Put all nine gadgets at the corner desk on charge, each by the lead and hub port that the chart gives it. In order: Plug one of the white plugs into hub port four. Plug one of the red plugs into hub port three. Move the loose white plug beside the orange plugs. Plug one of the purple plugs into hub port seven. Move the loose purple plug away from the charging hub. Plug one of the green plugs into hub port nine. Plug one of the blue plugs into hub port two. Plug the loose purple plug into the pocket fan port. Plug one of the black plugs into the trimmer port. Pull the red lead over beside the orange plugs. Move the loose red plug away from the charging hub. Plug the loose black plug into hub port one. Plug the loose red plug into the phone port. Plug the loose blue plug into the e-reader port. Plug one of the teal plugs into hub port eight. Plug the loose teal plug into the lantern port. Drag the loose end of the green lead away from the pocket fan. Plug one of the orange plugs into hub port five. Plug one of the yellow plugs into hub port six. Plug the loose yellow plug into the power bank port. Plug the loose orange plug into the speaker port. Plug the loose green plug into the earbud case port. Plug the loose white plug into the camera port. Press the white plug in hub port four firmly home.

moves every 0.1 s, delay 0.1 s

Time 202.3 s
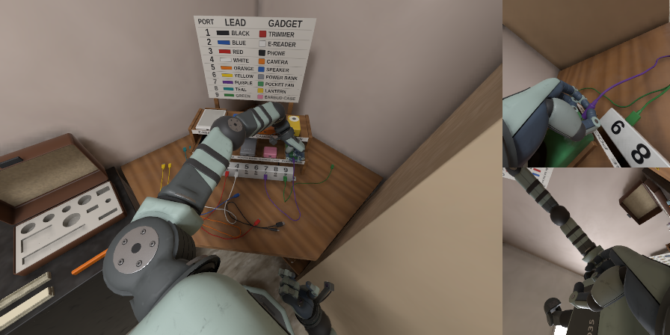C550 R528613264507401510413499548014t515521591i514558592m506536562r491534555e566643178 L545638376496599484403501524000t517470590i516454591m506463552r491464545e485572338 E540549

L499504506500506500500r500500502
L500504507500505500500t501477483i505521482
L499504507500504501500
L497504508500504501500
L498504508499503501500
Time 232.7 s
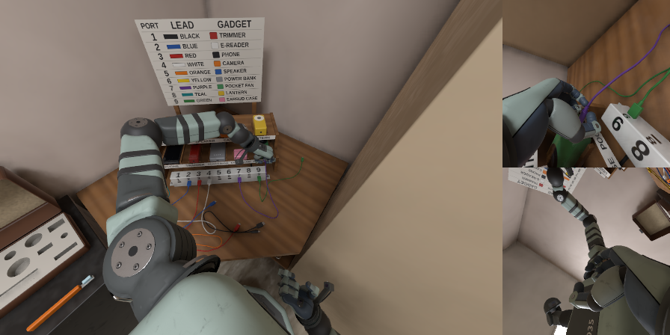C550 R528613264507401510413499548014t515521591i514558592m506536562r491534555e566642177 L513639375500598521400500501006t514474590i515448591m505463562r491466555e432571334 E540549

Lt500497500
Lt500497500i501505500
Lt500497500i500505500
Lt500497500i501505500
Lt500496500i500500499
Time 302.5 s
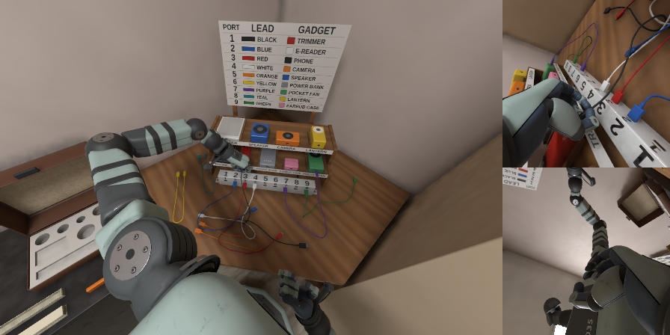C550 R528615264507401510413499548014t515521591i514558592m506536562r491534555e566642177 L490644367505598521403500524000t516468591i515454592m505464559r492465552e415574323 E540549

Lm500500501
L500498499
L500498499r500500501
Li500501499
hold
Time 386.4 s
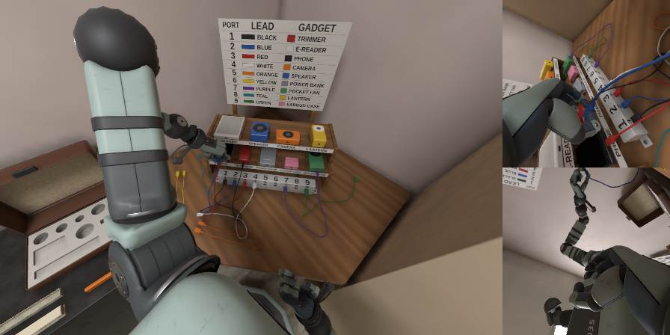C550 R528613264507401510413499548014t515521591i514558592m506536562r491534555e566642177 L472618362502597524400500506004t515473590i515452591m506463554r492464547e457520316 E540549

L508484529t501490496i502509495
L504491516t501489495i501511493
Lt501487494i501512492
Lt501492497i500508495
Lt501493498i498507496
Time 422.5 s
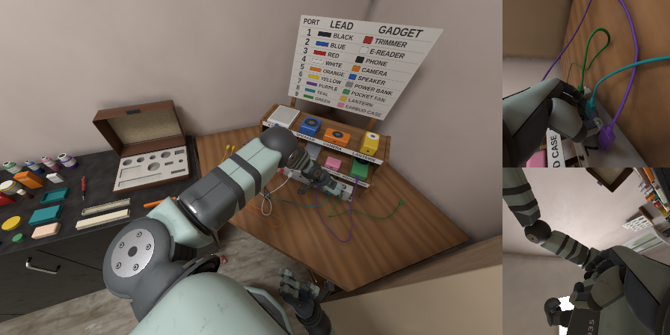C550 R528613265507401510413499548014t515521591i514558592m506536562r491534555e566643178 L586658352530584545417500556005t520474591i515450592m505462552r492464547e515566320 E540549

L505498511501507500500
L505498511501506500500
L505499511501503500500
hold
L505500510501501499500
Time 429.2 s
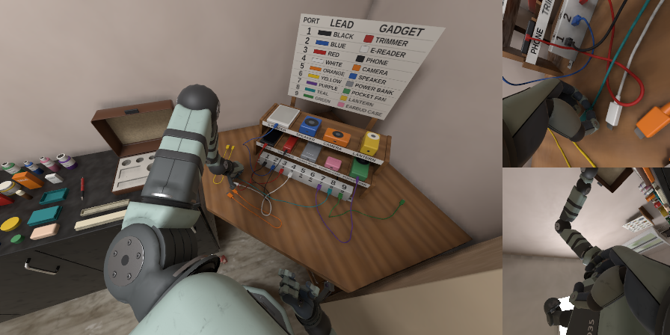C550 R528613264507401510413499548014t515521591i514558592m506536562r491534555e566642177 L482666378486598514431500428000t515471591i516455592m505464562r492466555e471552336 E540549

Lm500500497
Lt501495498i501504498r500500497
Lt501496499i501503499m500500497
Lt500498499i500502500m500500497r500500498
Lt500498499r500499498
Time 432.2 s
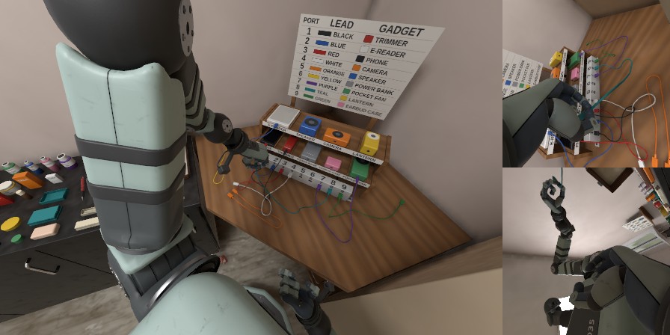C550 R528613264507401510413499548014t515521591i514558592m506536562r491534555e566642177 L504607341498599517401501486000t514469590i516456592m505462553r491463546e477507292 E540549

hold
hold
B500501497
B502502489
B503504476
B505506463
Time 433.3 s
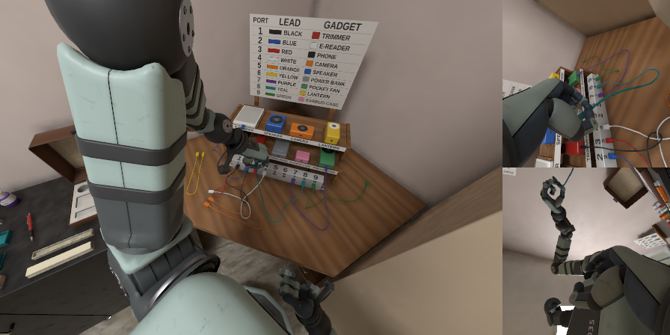C550 R528613264507401510413499548014t515521591i514558592m506536562r491534555e567643179 L504607341498599517401501486000t514469590i516456592m505462553r491463546e475507291 E540549

B511512421
B511512422
B510511425
B509510430
B508510437
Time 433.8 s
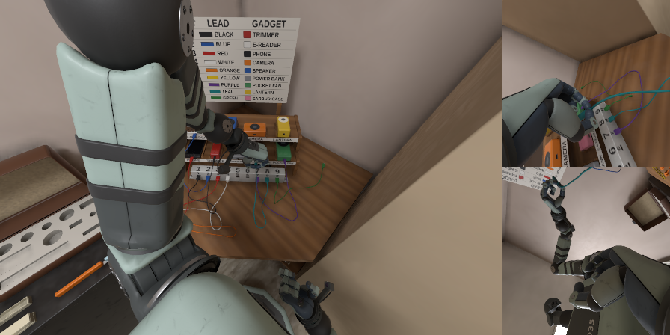C550 R528613264507401510413499548014t515521591i514558592m506536562r491534555e567642178 L504607341498599517401500486000t514469590i516456592m505462553r491463546e475507290 E540549

B507509446
L499499499 B506507456
B505504468
B503503481
hold
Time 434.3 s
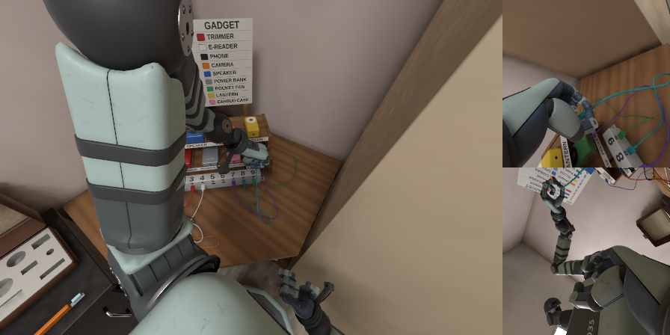C550 R528613264507401510412499548014t515521591i514558592m506536562r491534555e566642177 L504607341498599517401501486000t514469590i516456592m505462553r491463546e476507291 E540549

hold
hold
hold
hold
hold
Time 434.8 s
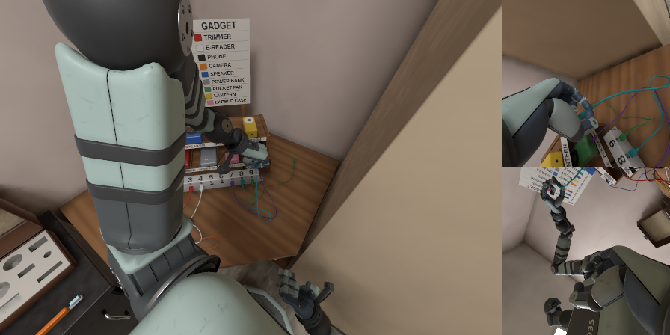C550 R528613264507401510412499548014t515521591i514558592m506536562r491534555e566642177 L504607341498599517401501486000t514469590i516456592m505462553r491463546e477507292 E540549

L500497513497499495500e500506516
L500496528495498490500e491512532
L499497539493498487500e477517542
L499497545492498485500
L499499546491498484500
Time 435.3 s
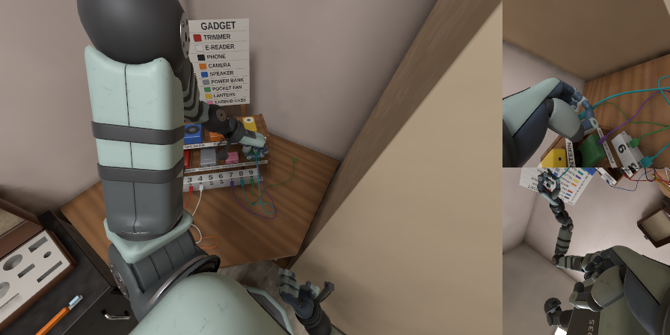C550 R528613264507401510413499548014t515521591i514558592m506536562r491534555e566642177 L505605353512599509402513483000t514469590i516456592m505462553r491463546e472511303 E540549

L500502544492499484500
L500503537494499487500
L501503528496499490500t502492496
L501501515498500494500
hold
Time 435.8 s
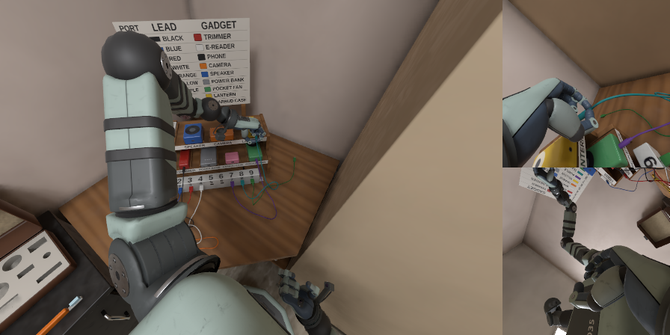C550 R528613264507401510413499548014t515521591i514558592m506536562r491534555e566642177 L506607372535594497408533479000t514469590i516456592m505462553r491463546e456527322 E540549

hold
hold
hold
hold
hold
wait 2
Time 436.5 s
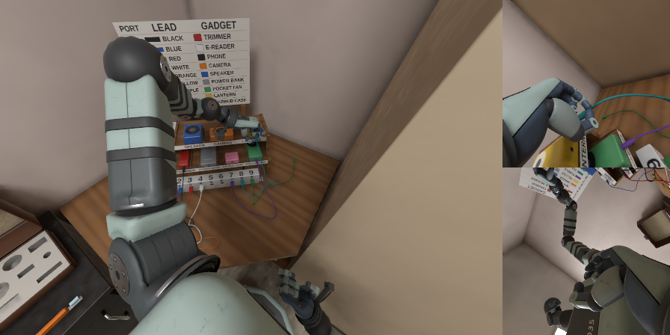C550 R528613264507401510413499548014t515521591i514558592m506536562r491534555e566642177 L506607373535593497408534479000t514469590i516456592m505462553r491463546e455529324 E540549

L497507505500496500500
L494516513499493500500
L493519517499492500500
L493516518499493501500
L495509513500495501500
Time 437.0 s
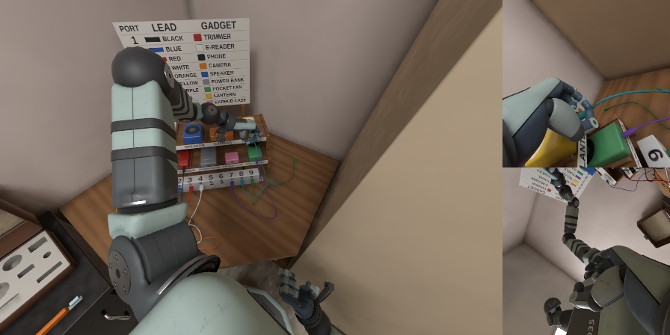C550 R528613264507401510413499548014t515521591i514558592m506536562r491534555e566642177 L504613379536593499411534470000t514469590i516456592m505462553r491463546e454533327 E540549

L498503508500498500500
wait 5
L500499498
hold
hold
L500499499
L500499500
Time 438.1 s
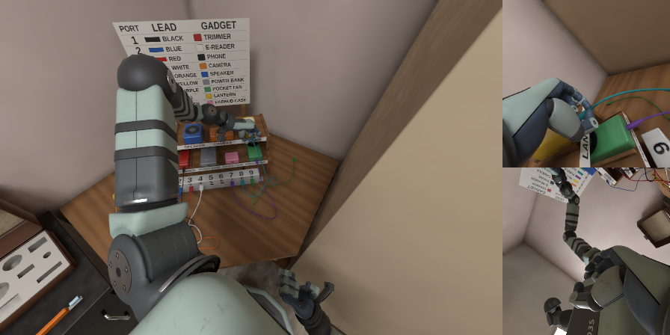C550 R528613264507401510413499548014t515521591i514558592m506536562r491534555e566642177 L503615382535594500411533468000t514469590i516456592m505462553r491463546e453536329 E540549

L500499501
L499499501499500500500
L499499501
L500499501
L500499501
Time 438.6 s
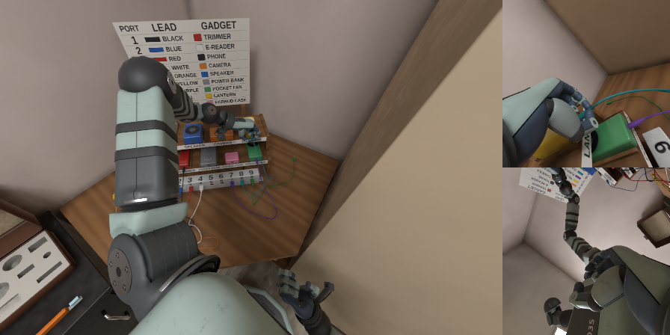C550 R528613264507401510413499548014t515521591i514558592m506536562r491534555e566642177 L502615383535594499411533467000t514469590i516456592m505462553r491463546e453537329 E540549

L500499501
L499499501
Lt502491496i502509494
Lt502489495i502511493
Lt502488493i503512491
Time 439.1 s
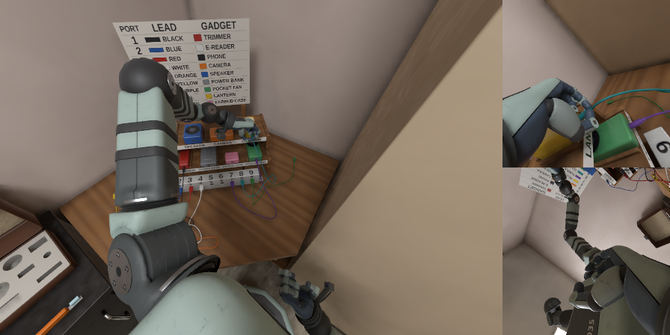C550 R528613264507401510413499548014t515521591i514558592m506536562r491534555e566642177 L502615384535594499411533467000t514469590i516456592m505462553r491463546e452538330 E540549

Lt502485492i503514490
L500499501t503484490i504515488
L499499502
L499500503t503484491
L499500504
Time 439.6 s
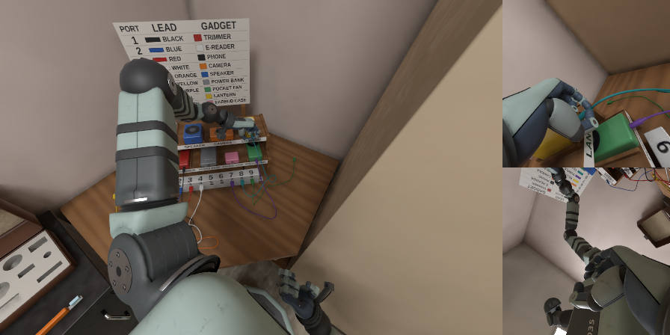C550 R528613264507401510413499548014t515521591i514558592m506536562r491534555e566642177 L502615385535594499411533467000t514468590i516457592m505462553r491463546e452538330 E540549

L498500504
L498500505
L498500506
L498500507
L497500506
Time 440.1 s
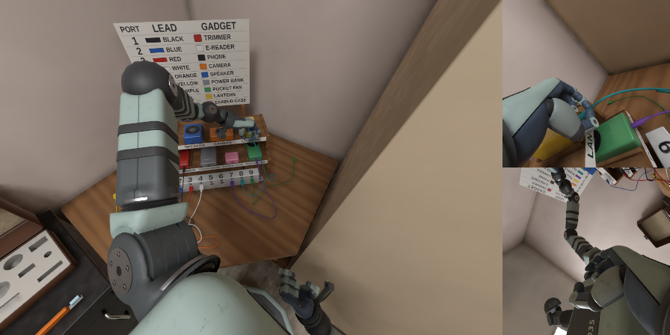C550 R528613265507401510413498548014t515521591i514558592m506536562r491534555e566643178 L502615386535594499411533468000t515468590i516457592m505462553r491463546e452539331 E540549

hold
hold
hold
hold
hold
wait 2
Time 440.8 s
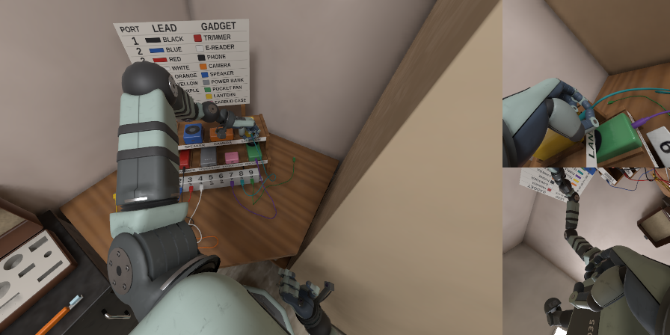C550 R528613264507401510413498548014t515521591i514558592m506536562r491534555e566643178 L502615386535594499411533468000t515468590i516457592m505462553r491463546e452539332 E540549

hold
hold
hold
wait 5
L497501504
hold
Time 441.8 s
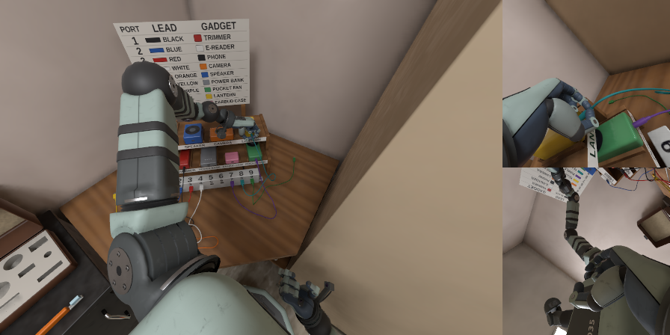C550 R528613264507401510413498548014t515521591i514558592m506536562r491534555e566643178 L502615387535594499411533468000t515469590i516457592m505462553r491463546e452539332 E540549

L496502505
L496502506
L495502507
L495502508
hold
hold
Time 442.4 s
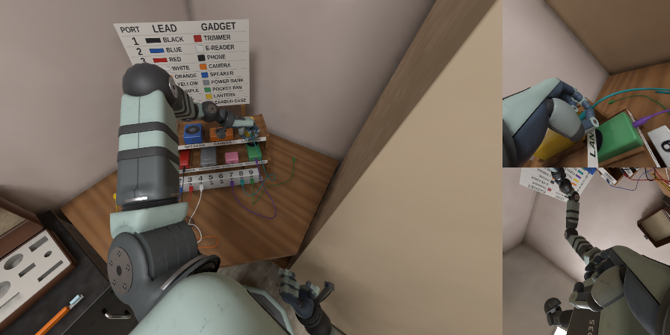C550 R528613265507401510413498548014t515521591i514558592m506536562r491534555e566643179 L502615387535594499411533468000t515469590i516457592m505462553r491463546e451540333 E540549

hold
L496503505
L496503502i504515488r501500501
Lt501488493i502510492m500501502
L496502502t500497498i500500497m500501503r501502505
Lt500504500i499492499m500501508r500503506
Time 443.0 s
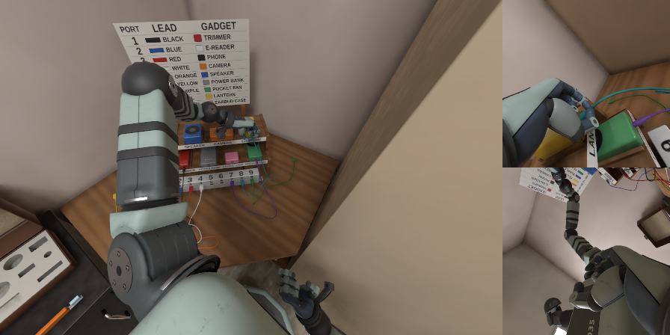C550 R528613264507401510413498548014t515521591i514558592m506536562r491534555e566643178 L502615386535594500411534468000t515469590i516456592m505462553r491463547e452540331 E540549

L497502502t500505500i499492499m500499506r500502507
Lt500506500i499492499m500500503r500501506
Lt500503500i499496500m500500502r500500506
Li500499500r500501506
Lt500502500i500499500r500500505
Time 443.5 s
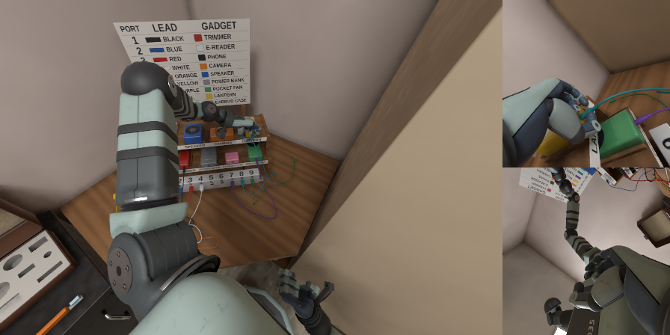C550 R528613264507401510413499548014t515521591i514558592m506536562r491534555e566643177 L502615387535594500411533468006t515474590i515447591m505463560r492466553e452539331 E540549

Lm500500502r500500506
L500503498i500498500
L499498496498500502500t500502500i500498500
L497492493497500506500
L495481486495501510500r500499503
L497471481496501512500t500499500i500501500r500499499
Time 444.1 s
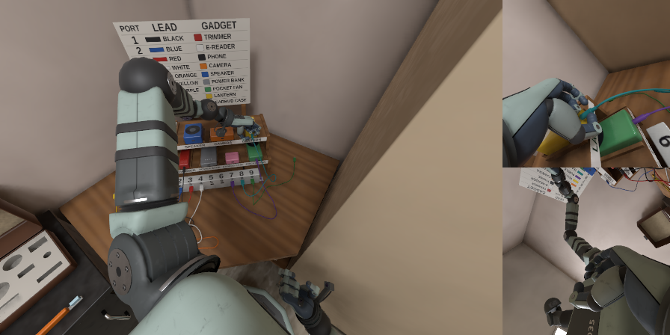C550 R528613264507401510413499548014t515521591i514558592m506536562r491534555e566642177 L501614385532595498410529467010t515476590i515445591m505463562r492467559e453537329 E540549

L514474483500499511500t500497499i500503499r500500497
L534483489505499509500t500499500i500501500
L551493494508499507500t500497499i500503499r500500497
L560501496510499508500t500501501i500499501r500500499
L560514497511499508500
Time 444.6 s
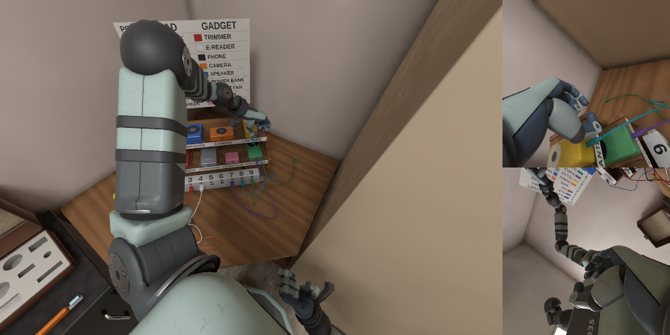C550 R528613264507401510412499548014t515521591i514558592m506536562r491534555e566642177 L512604380515599501407514466008t515475590i515446591m505463562r492466556e469523319 E540549

L557525498512499508500
L553535500512499508500
L549540503511500508500
L537548506508500506500
L524556509504500505500
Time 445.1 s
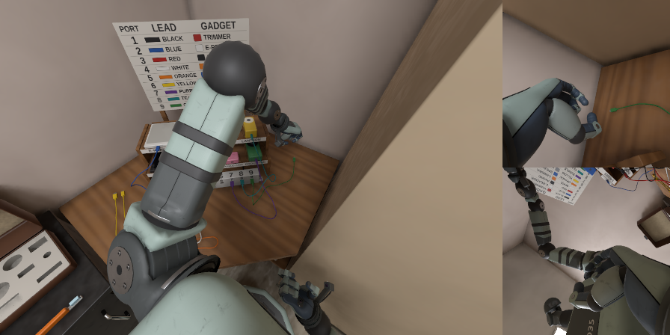C550 R528613264507401510413498548014t515521591i514558592m506536562r491534555e566642177 L541618380500598521406507467009t515475590i515446592m505463562r492466556e496530315 E540549

L515561512502500504500
L510560513501500503500
L507551510501500503500
L505538508
L503520504501500501500
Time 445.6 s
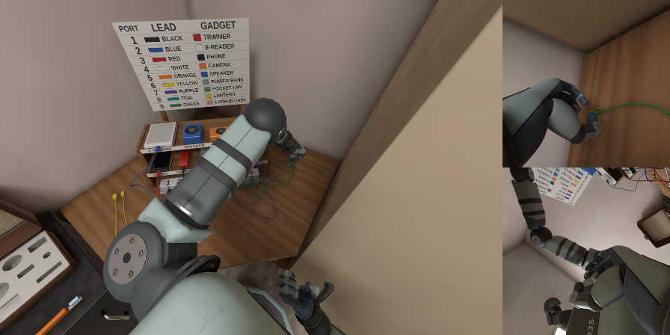C550 R528613264507401510413499548014t515521591i514558592m506536562r491534555e566642176 L550648386492597524405501468009t515475590i515446592m505463562r492466556e506554322 E540549

hold
hold
hold
L499499499
hold
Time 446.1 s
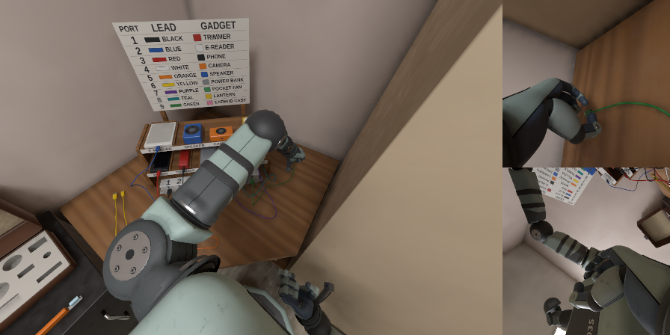C550 R528613264507401510412499548014t515521591i514558592m506536562r491534555e566642177 L551654387492596525405500467009t515475590i515446592m505463562r492466556e506559324 E540549

L501506500
L504519501
L504526501
L502524500
L500517499
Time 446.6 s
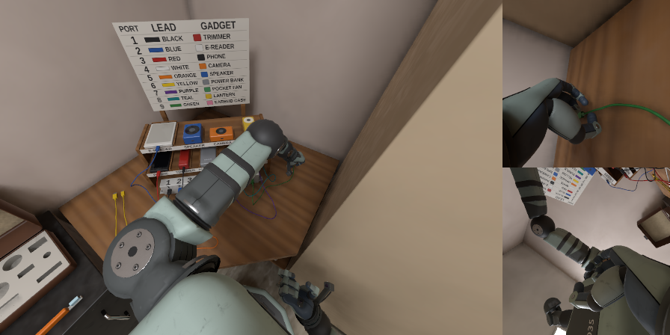C550 R528613264507401510413499548014t515521591i514558592m506536562r491534555e565642177 L552662388491596525405500467009t515475590i515446592m505463562r492466556e507566325 E540549

L499512499
L500506499
L500503499
hold
hold
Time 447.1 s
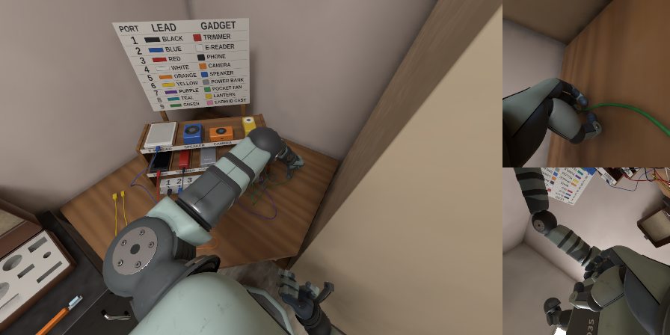C550 R528613264507401510413499548014t515521591i514558592m506536562r491534555e566642177 L553666388492596525405500467009t515475590i515446591m505463562r492466556e507571326 E540549

Lt500497500i500503500
L499500498t500495500i500504500
hold
Li500504501
Li500504501
Lt500498500i500504501
Lt500498500i501505500
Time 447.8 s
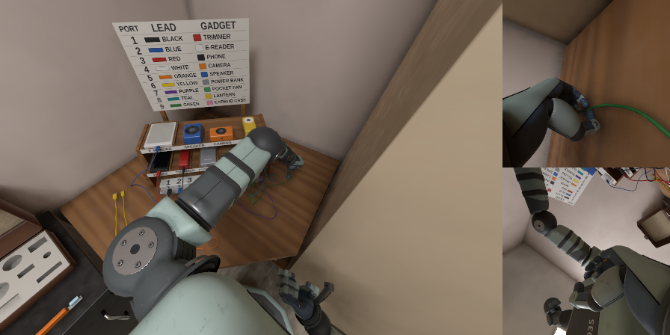C550 R528613264507401510413499548014t515521591i514558592m506536562r491534555e566642177 L553666388492596525405501467001t515471590i515451591m505463562r492466556e507571326 E540549

Lt500497500i501505500
Lt500496500i501505500
Lt500496500i500504500
Lt500496500i500504499
Lt500500499i500503499
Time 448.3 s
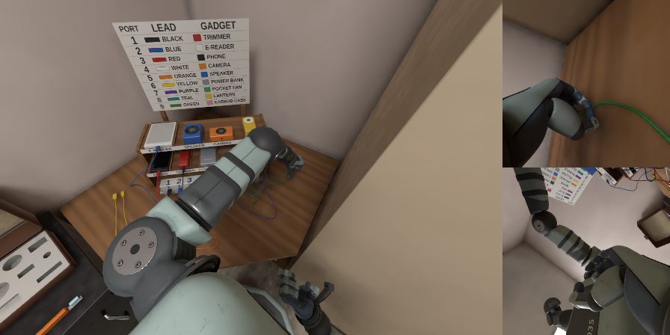C550 R528613264507401510413499548014t515521591i514558592m506536562r491534555e566642177 L553666388492596525405501467000t515468591i516456592m505463562r492466556e507571326 E540549

Lt500496497i501504497r500500499
Lt501492495i502508495m500500497r500500497
Lt501489494i502510494
hold
Lm500500497r500500498
